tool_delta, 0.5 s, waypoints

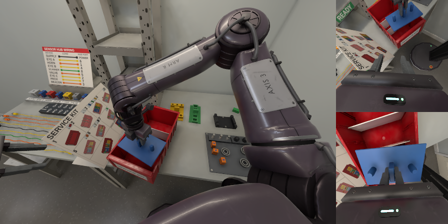R -119 451 264, 1 100 0, 87 -1 -50, 14. L -387 340 146, 46 77 45, 46 23 -86, 50. Base. Head -24 45. Camera 645, 0 71 70, 100 0 0

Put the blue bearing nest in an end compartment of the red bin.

R486485509501500483486 L502501500500500500500 B500500500 E501500
